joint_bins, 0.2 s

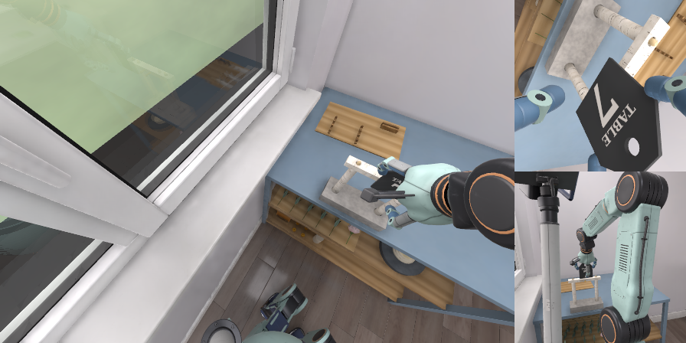R joints -38 -15 124 -24 36 30, 346 217 302, 46 18 -87, 80 33 50, 80, tips 0 -41 146, 45 22 146, -46 23 146. Torso joints 184. Base. Head 54 60. Camera 16 263 656, 29 40 -87, 81 -59 0

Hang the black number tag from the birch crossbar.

128 132 152 109 103 151 117 128 128 128 128 128 128 128 128 128 128 128 128 128 128 128
